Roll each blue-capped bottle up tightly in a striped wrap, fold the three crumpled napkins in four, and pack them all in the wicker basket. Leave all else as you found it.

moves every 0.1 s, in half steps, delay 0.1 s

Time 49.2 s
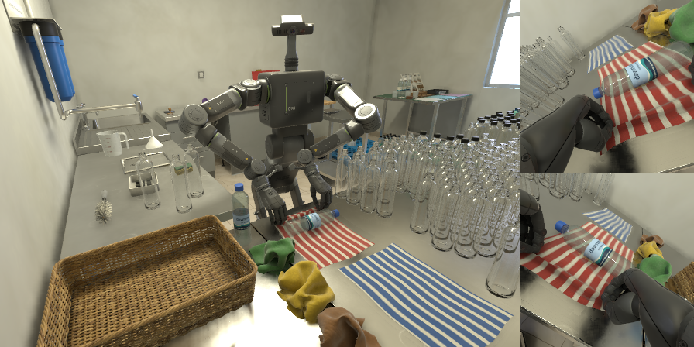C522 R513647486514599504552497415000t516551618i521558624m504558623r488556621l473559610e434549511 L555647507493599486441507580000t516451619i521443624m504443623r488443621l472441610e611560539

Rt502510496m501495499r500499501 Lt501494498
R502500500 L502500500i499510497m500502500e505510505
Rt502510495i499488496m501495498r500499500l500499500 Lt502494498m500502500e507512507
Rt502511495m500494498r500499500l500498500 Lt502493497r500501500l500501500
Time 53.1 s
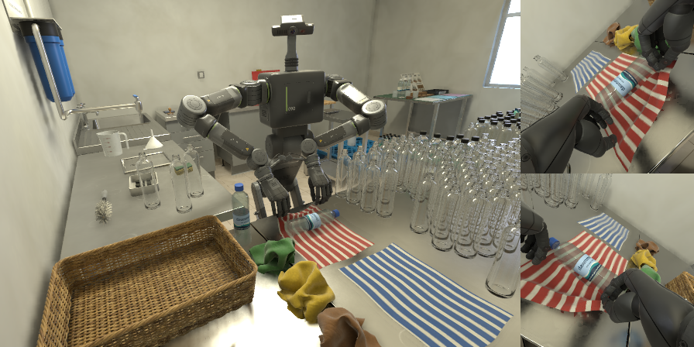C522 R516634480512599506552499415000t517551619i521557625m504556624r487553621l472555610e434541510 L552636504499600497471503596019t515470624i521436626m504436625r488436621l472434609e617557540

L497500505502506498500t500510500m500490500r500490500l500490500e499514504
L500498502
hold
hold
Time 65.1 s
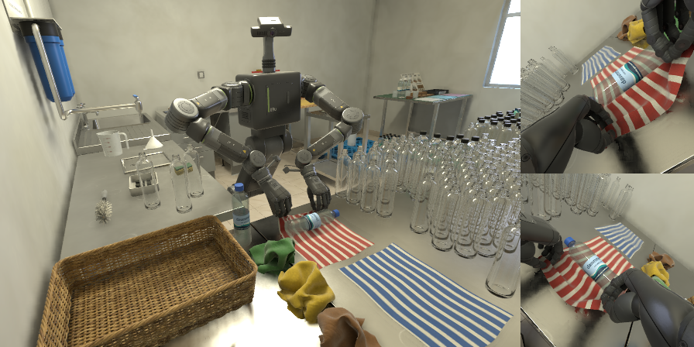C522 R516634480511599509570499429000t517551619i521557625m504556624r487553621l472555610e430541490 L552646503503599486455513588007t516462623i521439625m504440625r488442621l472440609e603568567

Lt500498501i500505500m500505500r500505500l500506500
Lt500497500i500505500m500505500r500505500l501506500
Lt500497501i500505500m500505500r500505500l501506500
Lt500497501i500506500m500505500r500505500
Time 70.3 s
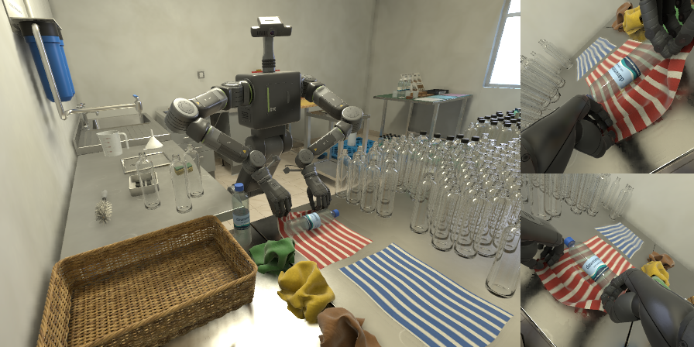C522 R516634480511599509570499429000t517551619i521557625m504556624r487553621l472555610e430541491 L552647504501600497455503589009t516464621i520441623m504439623r488440622l472438609e602567566

L504502497i500502501m500501501l501502500
Lr500502500
Lt500501501m500501501r500502500l500503500
Lt500502502m500501501r500503500l500503500
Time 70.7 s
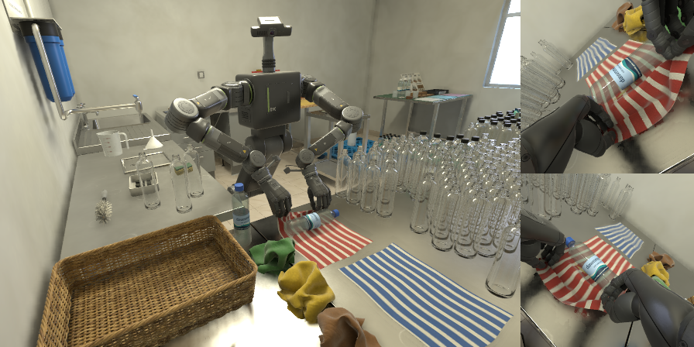C522 R516634480511599509570499429000t517551619i521557625m504556624r487553621l472555610e430541491 L552647503501600497455503589007t516464622i520444624m504441624r487443622l473441609e602567566

Lt500504502i500499501
Lr500502500l500502500
Lm500501500r500502500l500502500
Lt500502501i500501500m500502500r500502500l500502500
L501506504t500499500i500502500m500502500
L502506502t500496499i500504499m500503500r500501500l500501500
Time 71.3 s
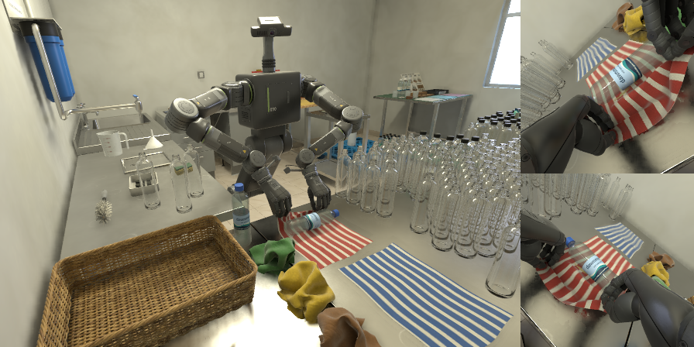C522 R516634480511599509570499429000t517551619i521557625m504556624r487553621l472555610e430541490 L552647503501600497455503589006t516464623i520444625m504443625r487447622l472445609e602567566

Lt501487495i500508497m500505498r500501500l500501500
L502504500t502479491i500512495m500507497r500502500l500502500
L502504502t502479491i500511495
hold
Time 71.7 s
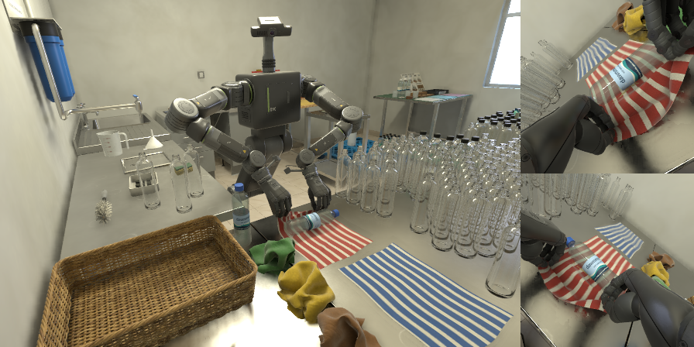C522 R516634480511599509570499429000t517551619i521557625m504556624r487553621l472555610e430541491 L553647502501600497455503589000t516460622i521447624m504448623r487449622l472447609e602567566

Li498512495m500504498r500501500l500501500
Lt502480491i498513495r500501500l500501500
Lm501505499
Lt502479491i499514495r500501500l500501500
L501504504500500500500r500501500l500501500
Lt502478490i498514494m500505498r500502500l500502500
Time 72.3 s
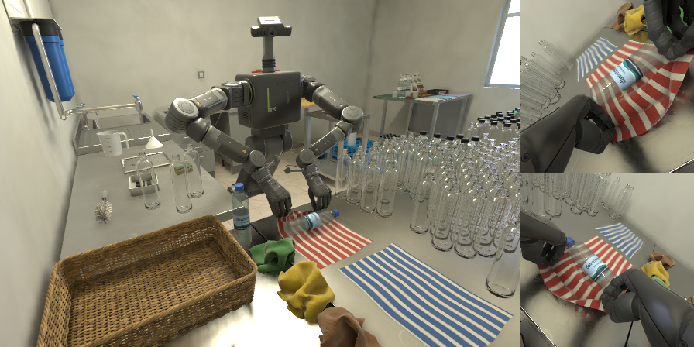C522 R516634480511599509570499429000t517551619i521557625m504556624r487553621l472555610e430541491 L553647502501600497455503589000t516460622i521448625m505450624r487451622l472449610e602567566

Lt502477490i499515494
hold
L501502504m501506498r500501500
L501494504498500502500t502477490i497515494
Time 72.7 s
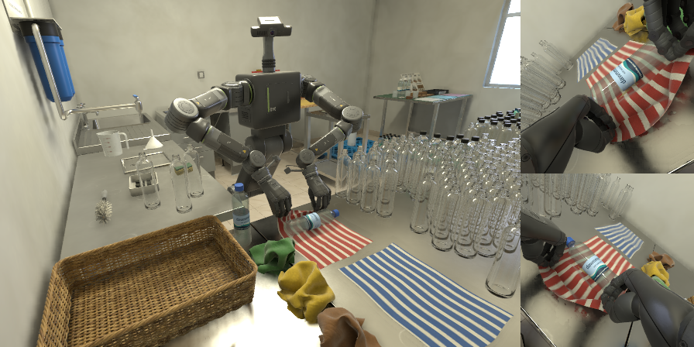C522 R516634480511599509570499429000t517551619i521557625m504556624r487553621l472555610e430541491 L553647502502600497455504589000t516459623i523448625m504450624r487453622l472450609e602567566

L501484504t502477489
L502472502497500505500t502477489m500506497
L506462501497500507500m500507497e519478502
R500496502500504500500 L510458498496498511500e526474507
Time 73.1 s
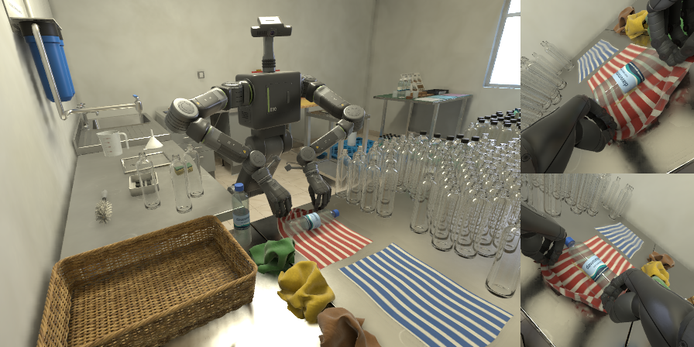C522 R516634480511599509570499429000t517551619i521557625m504556624r487553621l472555610e430541491 L553643502499600495455504589000t516458623i526450625m505450625r487453622l472451609e604566566

R500496502500508500500 L513458495496496513500
R502494500500512500500 L517462494498494513500t502477489m500507496
R502494500500514502500 L519470494498494511500
R502496500500512502500 L515478495500494508500
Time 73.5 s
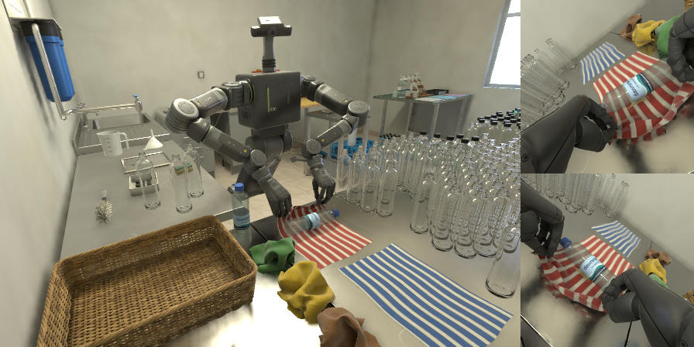C522 R516634480511599508566499425000t517551619i521557625m504556624r487553621l472555610e430541491 L556636501491599494452501588000t516458623i526450625m505450625r487453622l472451609e609561568

R500498502500508500500 L512488498499496506500
R500496502500504500500 Li494514494
hold
hold
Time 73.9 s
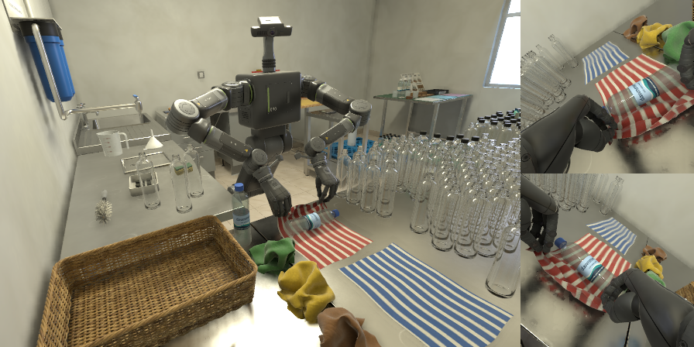C522 R516633480511599508562500421000t517551619i521557625m504556624r487553621l472555610e430542490 L557634500488599493450500586000t516458623i527451625m504450625r487453622l472451609e611560570

hold
L500498502
hold
R502498500 L502496500
R503494495500502500500 L504492497
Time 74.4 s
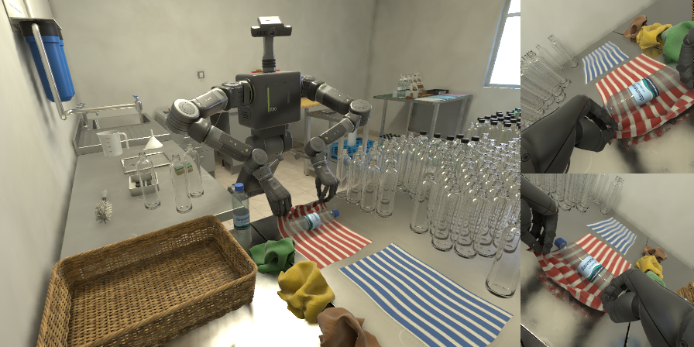C522 R516633480511599508562500421000t517551619i521557625m504556624r487553621l472555610e431542490 L557634500488599493450500587000t516458623i527451625m504450625r487453622l472451609e611560570

R506490489 L506490491
R506486480500504500500 L507486484
R509486476500504500500 L510486480
R511484471500506500500 L511484475
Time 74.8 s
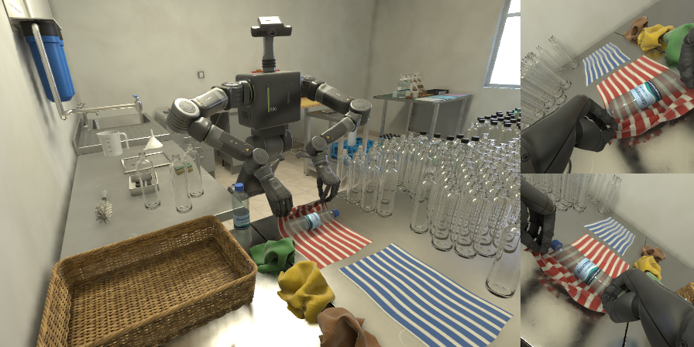C522 R517632476511599508560500420000t517551619i521557625m504556624r487553621l472555610e431541490 L558632497488599493450500587000t516458623i527451625m504450625r487453622l472451609e611559570

R512486469500506500500 L513488473e496484489
R514490467500506500500 L514490471
R516492466500506500500 L516492470500500500500
R518494468500506502500e524490489 L518492470502500502500
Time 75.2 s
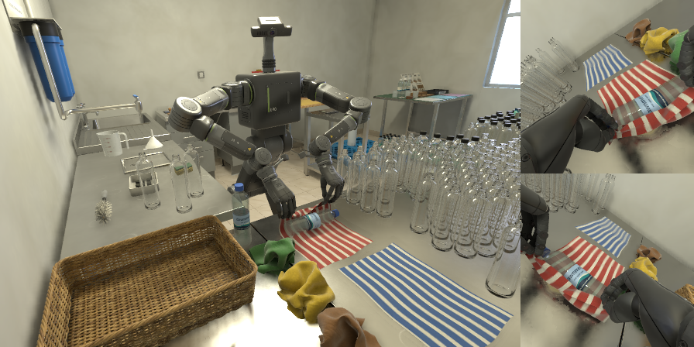C522 R520630470512599508557500418000t517551619i521557625m504556624r487553621l472555610e433539489 L561630491488599493450500587000t516458623i527451625m504450625r487453622l472451609e610557568

R518494470502504502500e530488488 L518494470
R520494469502504502500e532488487 L520494467502500502500
R518496470503504504500 L518498470503500504500
R518496470503504504500 L518496468503500504500
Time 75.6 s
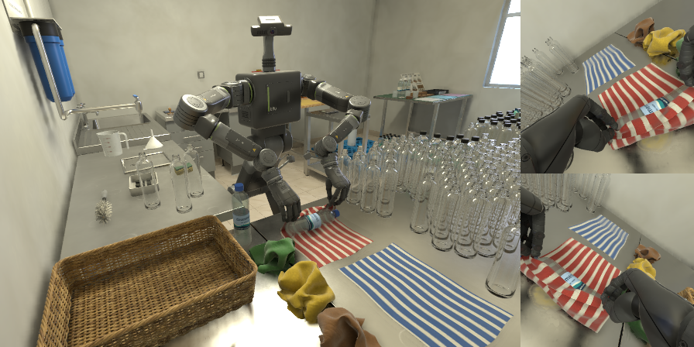C522 R524630463511599510554502416000t517551619i521557625m504556624r487553621l472555610e439537486 L565629484487599495450498587000t516458623i527451625m504450625r487453622l472451609e609555566

R518496468502504502500e519506494 L518496468502502502500
R518498468502502502500 L518498468502502502500
R518500468502502502500 L520498467502500502500
R520498467502502502500 L518500468502500502500
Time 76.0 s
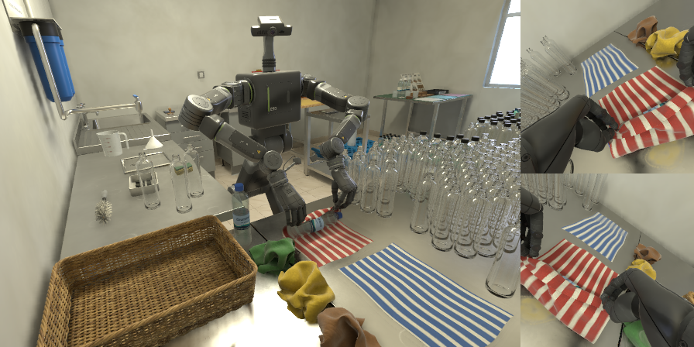C522 R527630456509599512552505415000t517551619i521557625m504556624r487553621l472555610e444538485 L568629478485599498451495587000t516458623i527451625m504450625r487453622l472451609e606555564

R518500470502502502500 L518500470502500502500
R515500473502502502500 L517500474502500502500
R512500477 L514500479
R511498484 L509500484
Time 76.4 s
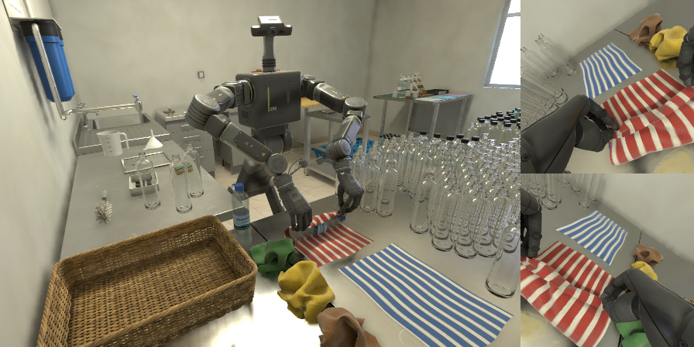C522 R530630450508599514551508414000t517551619i521557625m504556624r487553621l472555610e450537483 L572630471484599500451492587000t516458623i527451625m504450625r487453622l472451609e602555561

R506498491500500502500 L504500491500500500500
hold
L502498502
L501496504500500500500
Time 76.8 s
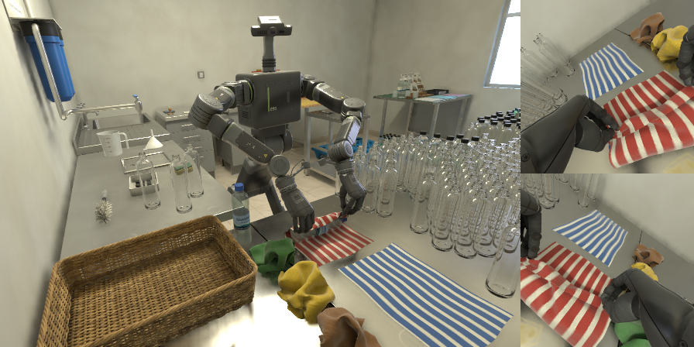C522 R531630448508599514551509414000t517551619i521557625m504556624r487553621l472555610e453537483 L573630469484599500451492587000t516458623i527451625m504450625r487453622l472451609e600556560

hold
L500498502
hold
L500498502
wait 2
R500498502 L502498502
R502498498 L504498497
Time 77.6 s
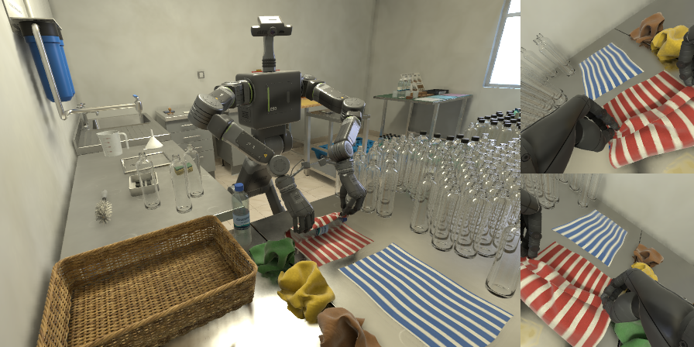C522 R531630448508599514551508414000t517551619i521557625m504556624r487553621l472555610e453537483 L573630469484599500451492587000t516458623i527451625m504450625r487453622l472451609e600556560

R505498493502500500500 L505498495498502500500
R506498491502502502500 L504498491
R508498488e514512497 L506500491498502498500
R510500488502500502500e508514500 L506500489498502498500
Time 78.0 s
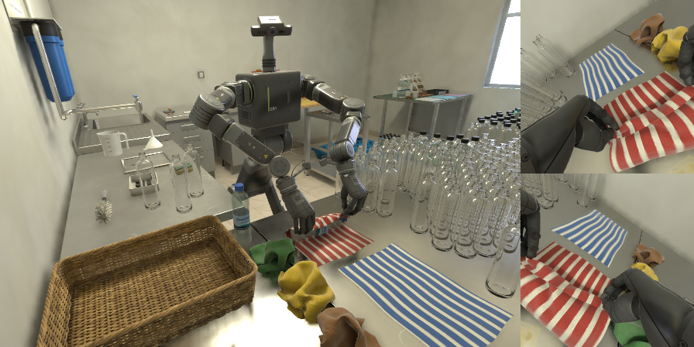C522 R532631446508599515551509414000t517551619i521557625m504556624r487553621l472555610e454537482 L574630468484599500452492587000t516458623i527451625m504450625r487453622l472451609e599556559

R507504486 L510502488498502498500
R509502486502502500500 L507502486498502498500
R506506489 L508506488498502498500
R508504488500502502500 L508504490496502499500e489520498
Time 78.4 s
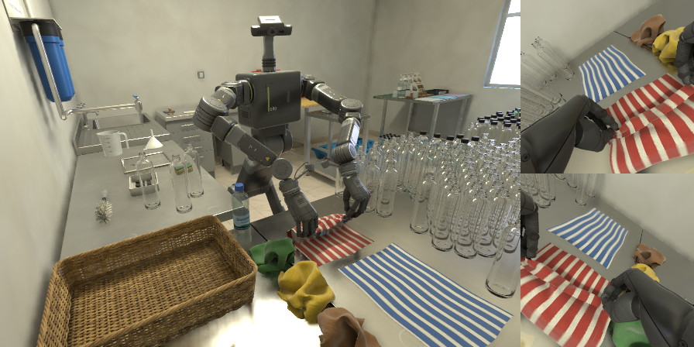C522 R534632443507598517550511414000t517551619i521557625m504556624r487553621l472555610e456539482 L575631465485599499453494588000t516458623i527451625m504450625r487453622l472451609e597557558

R506506489 L508506490496502499500e488522500
R506510491502502502500 L507512493e484522499
R507510493 L505510493498502498500e481518498
R505512493 L503512495498502498500e482518500
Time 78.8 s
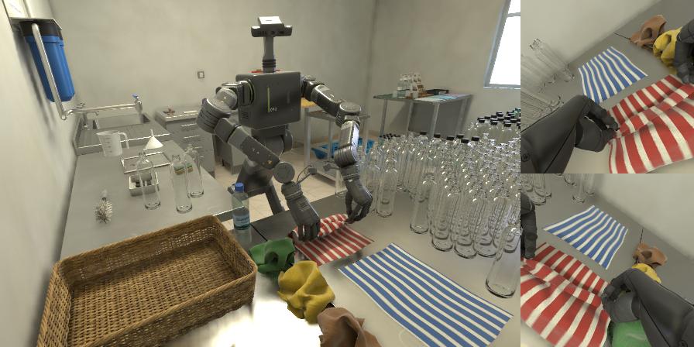C522 R535633440506598518549513414000t517551619i521557625m504556624r487553621l472555610e460540482 L576633462485599497454496589000t516458623i527451625m504450625r487453622l472451609e594560558

R503512495 L503512495496500499500
R504512497 L504512497496500499500
R504508497500502500500 L504510499498500498500
R502504500 L502506500
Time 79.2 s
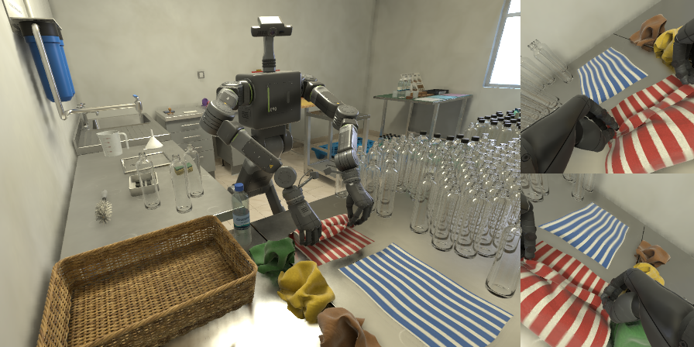C522 R536636439506598518549513414000t517551619i521557625m504556624r487553621l472555610e462543482 L577636460486599496455498589000t516458623i527451625m504450625r487453622l472451609e592563558

hold
hold
hold
hold
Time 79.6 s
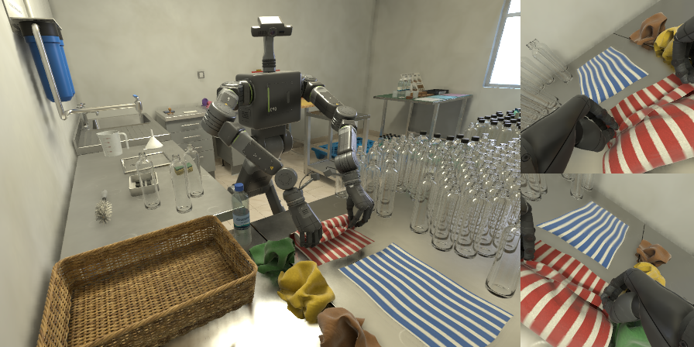C522 R536637438506598519548513413000t517551619i521557625m504556624r487553621l472555610e463543482 L577637460487599495455498589000t516458623i527451625m504450625r487453622l472451609e590564558

hold
L501496504
hold
L501496504
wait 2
R502498500t501510495i499487495m500495498 L500496502t502479491i493511495m500506497r500499500
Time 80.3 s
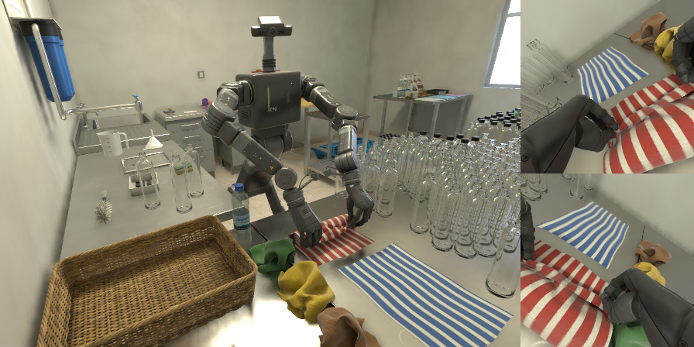C522 R536637438506598519548513413000t517551619i521557625m504556624r487553621l472555610e463543482 L577637460487599495455498589000t516458623i527451625m504450625r487453622l472451609e591564558

R504498497t499500500i500493498m500499499r500503500l500504500 L502496500t501489496i493505497m500501498r500496500l500496500
R505498497t499486504i500501500m500504501r500508500l500505499 L502498498t500505501i495494500m500491500r500491500l500490500
R505496497t498483505i500502500l500505500 L502498500t500505502m500495501r500493500l500493500
R503496495t499478504i500507500m500510501r500509500l500507500 L504498499t501512502i498490499m500491500r500493499l500492500
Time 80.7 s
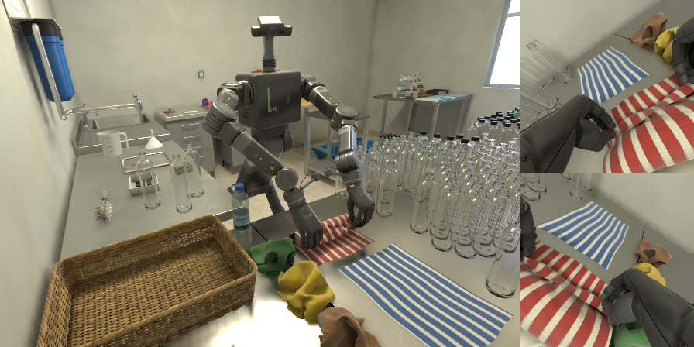C522 R536638437506598519548513413000t516544622i521557625m504558625r487558621l472558609e464544482 L578637459487599495455498589000t514459623i522446625m504445625r487447622l472444609e590564557

R503496495t499491502i500503501m500503501r500502500l500505500 L504496499t500506501i499494500m500497500r500495500
R505496497t500493500i500507500m500506500r500506500l500508500 L502496500t500508500i500492500m500493500r500491500l500492500
R505496497t500495500i500506500m500505500r501506500l500508500 L502498500t500509500i500492500m500492500r500491500l500490500
Rl500506500 Li500493500r500491500
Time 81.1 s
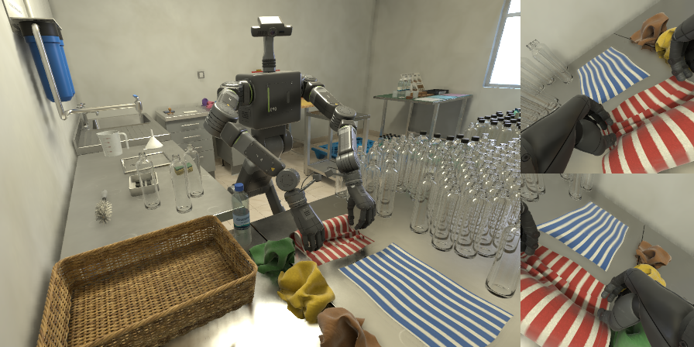C522 R537637436506598519548513413021t515529624i521564625m504565626r487565621l472567609e465544482 L578637459487599495455498589016t515469624i521437625m504438625r487438621l472436610e589564557

R500496500t500499500i500501500m500501500r500501500l500501500 L500496502t500501500i500499500m500499500r500498500l500498500
R500484502t500498500i500502500m500502500r500502500l500502500 L499484504498500498500t500502500i500498500m500497500r500496500l500497500
R500466502t500498500 L501468504493498497500t500502500i500498500
R500446502t500496500i500504500m500504500r500504500l500504500e489468496 L501450504491498496500t500505500i500495500m500495500r500495500l501495500
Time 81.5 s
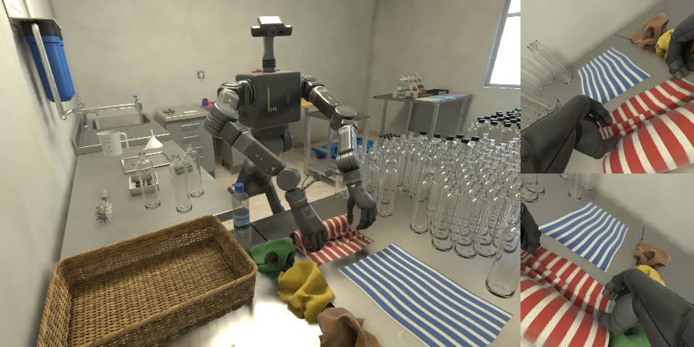C522 R537636435506598519548513413028t515525624i521568625m504569626r488569621l472571609e465544482 L578636458487599494455499589027t515474624i521432625m504432625r487432621l472429610e589563557

R500436502i500502500m500502500r500502500l500502500e489460496 L501436506491498496500t500503500i500498500m500498500r500498500l500498500
R501432506498500500500t500496500i500504500m500504500r500504500l500504500 L498422511493500495500t500504500i500497500m500497500r500497500l500497500
R502436512496500499500t500498500i500502500m500502500r500502500l500502500 L499412515497502496500i500497500
R502444522489500498500t500496500i500504500m500504500r500504500l500505500 L497410525499506496500m500498500r500497500l500498500
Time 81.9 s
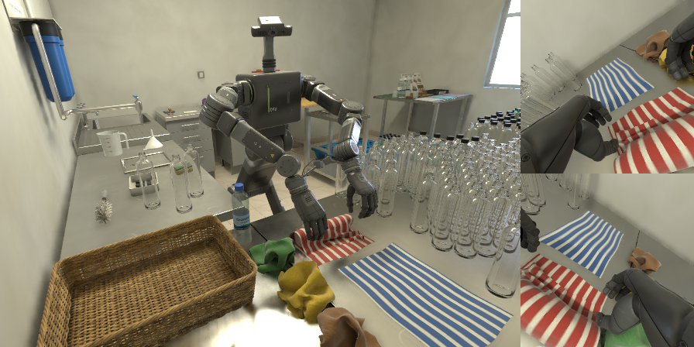C522 R538624435506598518548512413037t515521624i521573625m504573626r488573621l472575609e462537481 L578623459491599489454506589035t515478624i521428625m504428625r487428621l472425610e597558559

R502450530485502497500t500498500i500502500m500502500r500502500l500502500 L497412535501508496500t500502500i500498500m500498500l500498500
R503458536481502496500t500495500i500505500m500504500r500504500l500504500 L499418547502510498500
R504464540480502494500t501498500i500502500m500502500r500502500l500501500 L500420551504510497500t500502500i500499500m500498500r500499500l500498500
R506474542480502494500t501495500i500504500m500505500r500505500l500505500 L502422553504508497500
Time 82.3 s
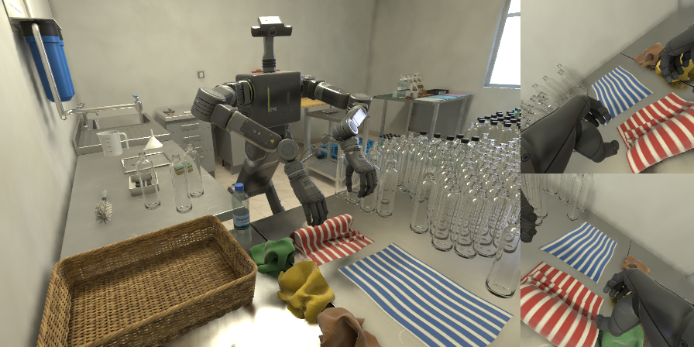C522 R538615440509599506547501412045t514517624i521577625m504577626r488577621l472579609e456531482 L578606466492599489459507591040t515481624i521426625m504426625r487425621l472423610e607550563

R506482540481502496500t500498500i500502500m500502500r500502500l500502500 L502422551504506497500i500499500r500499500
R508492537483502497500t500495500i500505500m500505500r500505500l500505500 L508422551505502497500e536454525
R509496537485500499500t500498500i500502500m500502500r500502500l501502500e502506500 L512420551505502497500t501501500i500499500m500499500r500499500l500499500e534448526
R511498534487500498500t500495500i500505500m500505500r500505500l501504500 L517422552505500497500e529450525
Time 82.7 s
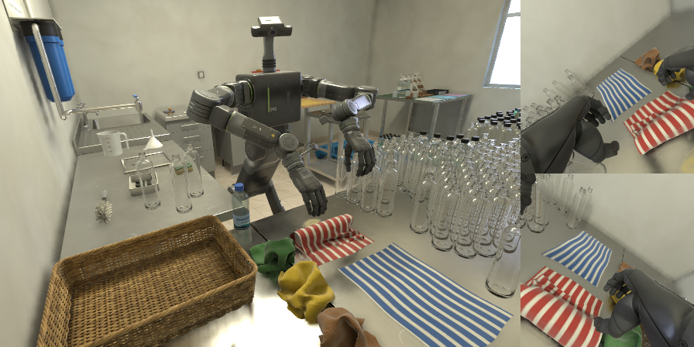C522 R540612447512599494546489412053t515513624i521581625m504581626r488582621l472584609e451532483 L579590476495600492462506592042t514482624i521425625m504425625r487424621l472422610e616542569

R511498534487500498500t500498500i500502500m500502500r500502500l500501500 L521426553i500499500r500499500e531456531
R511500534488502500500t500495500i500504500m500504500r500504500l500504500 L525428554505500497500t500501500
R513498532490500500500t500498500i500502500m500502500r500502500l500502500 L530430555505502497500i500499500r500499500l500499500
R514496530490500500500t500495500i500504500m500504500r500504500l501501500 L534432556505502497500
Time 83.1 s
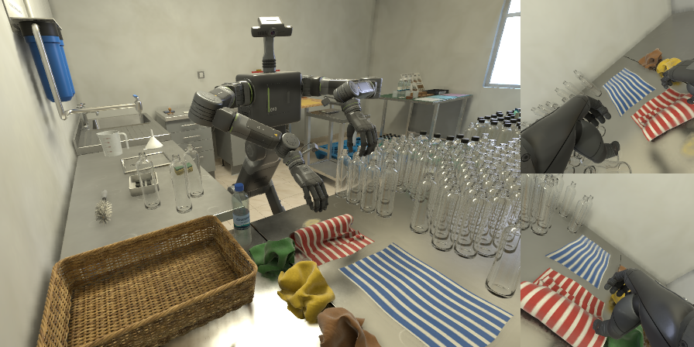C522 R542612453512598485545481413061t515509624i521585625m504585626r487585621l472588609e453534482 L583576486497600495462504592044t515482624i521424625m504424625r487423621l472421610e623533575

R512498530490500500500t500498500i500502500m500502500r500502500l500501500 L536436556505500497500t500501500m500499500
R512498530492500500500t500496500i500504500m500504500r500504500l500504499 L535442554505500497500
R511498526494500499500i499502500m500502500r500502500 L532450549505500497500
R510498520494500501500t500497500i499503500m500503500r500503500l500503499 L528460539
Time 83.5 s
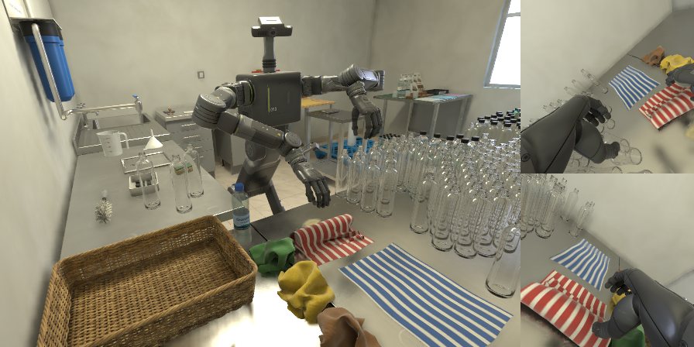C522 R544612458513597479545476414068t515505624i521589625m504589626r487589621l472591609e455536482 L590564497499600498462502593045t515483624i521423625m504423625r487423621l472421610e628526584

R507500515i500502500 L520470529504500499500
L511484516
R501498504
hold
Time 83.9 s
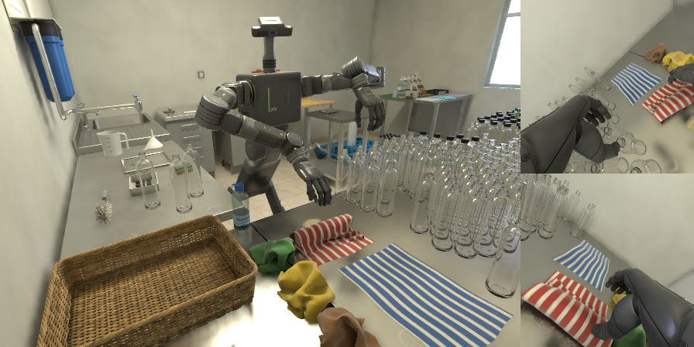C522 R546612461512597477545474415073t515503624i521591625m504591626r487591621l472593608e457537482 L594559502500600500462500593045t515483624i521423625m504423625r487423621l472421610e631524589

hold
L498498502
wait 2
L498500502
Le500494502
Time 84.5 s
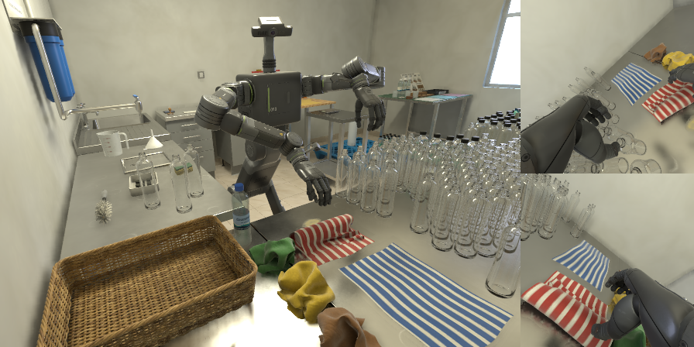C522 R546612461512597477545474415073t515503624i521591625m504591626r487591621l472593608e457537482 L594559502500600500462500593045t515483624i521423625m504423625r487423621l472421610e631524589

hold
hold
hold
R504502499505500503500t500499500
R509506496509502506500t500498500i500502500m500502500r500502500l500502499e522490498
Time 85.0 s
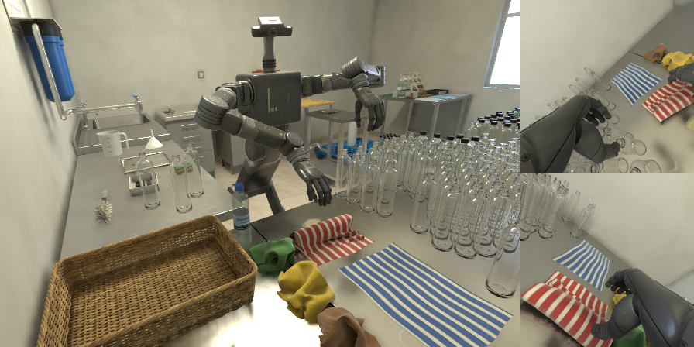C522 R545612460512597477545474415073t515503624i521591625m504591626r487591621l472593608e457537482 L594559501500600500462500593045t515483624i521423625m504423625r487423621l472421610e631523589

R515512493516502509500t500498500e528484496
R516516491523502512500t500497500i500502500m500503500r500503500
R520524488527504513500i500502500l500504499
R522528487529504514500t500497500i500503500m500503500r500503500
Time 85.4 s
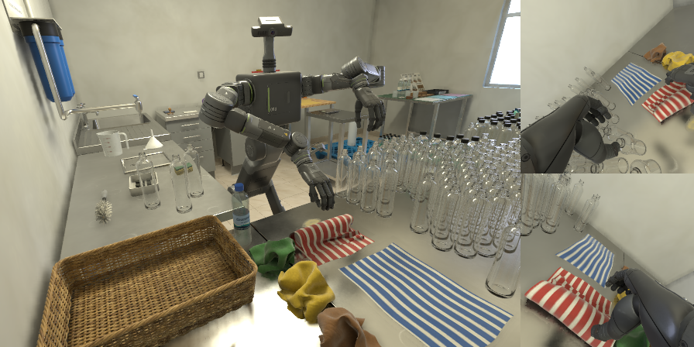C522 R548615459506599488546486412077t515501624i521593625m504593626r487593621l473592608e462535481 L594560501500600500462500593045t515483624i521423625m504423625r487423621l472421610e631523589

R520536488529504514500t500497500i500504500m500503500r500503500l499505498
R518542490529502514500
R515550495525502513500t500497500i500503500m500503500r500503500l500503499
R510554498520502510500e544524505
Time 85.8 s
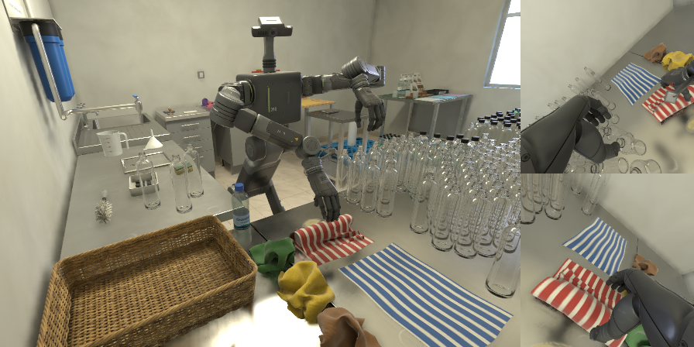C522 R551622457496600508544509410085t515497624i521597625m504596626r487597621l472598606e471536481 L594559501500600500462500593045t515483624i521423625m504423625r487423621l472421610e631523589

R502556502516502507500
R498552502511502506500
R495552507507500505500
R495544507505500503500
